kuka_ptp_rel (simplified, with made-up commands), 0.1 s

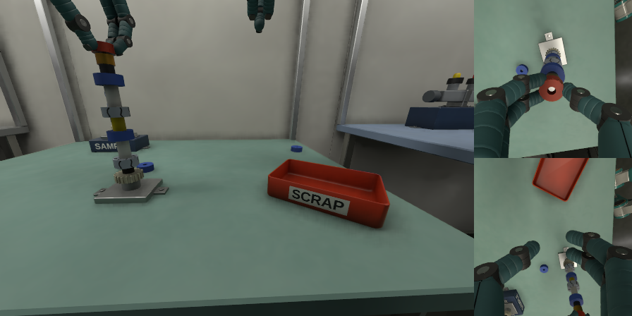R joints 135 69 -73 96 115 -106 -94, 480 -170 299, 1 0 -100, -91 41 0, 30, tips 0 -24 145, 12 23 147, -12 23 147. L joints 134 51 -77 84 -69 99 -148, 524 66 251, 0 -2 -100, -84 55 -1, 16, tips 0 17 145, 12 -15 146, -12 -17 146. Torso joints 377. Base. Head -19 18. Camera 182 -30 164, 90 -31 -30, -32 -95 0

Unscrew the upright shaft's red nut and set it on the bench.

R: GRIP(30.6)
L: PTP_REL {A1 1.03, A2 0.18, A3 -1.58, A4 0.14, A5 0.82, A6 -0.88, A7 8.47}
L: GRIP(1.3)
L: SET_thumb({thumb_x 0.0, thumb_y -1.6, thumb_z -2.1})
L: SET_index({index_x 0.0, index_y 1.7, index_z -1.1})
L: SET_middle({middle_x 0.0, middle_y 1.6, middle_z -1.6})
